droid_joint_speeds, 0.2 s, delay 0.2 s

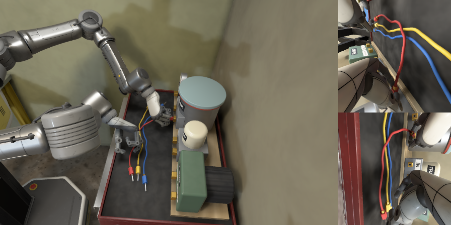R joints 106 26 -110 119 62 -101 85, 580 -70 45, 8 -78 -63, 98 19 -11, 15, tips 16 28 122, 18 73 124, 7 47 80, -11 44 71. L joints 85 56 -102 102 34 -16 -10, 764 104 43, 81 1 -59, 13 97 20, 2, tips 18 -38 122, 20 -63 122, 7 -49 67, -11 -47 60. Torso joints 734. Base. Camera 601 -544 759, 16 68 -71, 99 -13 10

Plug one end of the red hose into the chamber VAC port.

[-0.01, 0.06, -0.05, 0.08, -0.10, 0.04, -0.02, 0.85, 0.000, 0.000, 0.000, 0.000, 0.000, 0.000, 0.000, 0.000, 0.000, 0.000, 0.000, 0.000, 0.02, -0.01, -0.02, -0.03, 0.03, 0.02, -0.01, 0.96, -0.005, 0.041, 0.015, -0.005, -0.035, 0.015, 0.000, 0.000, 0.000, 0.000, 0.000, 0.000, 0.000, 0.000, 0.000, 0.00]
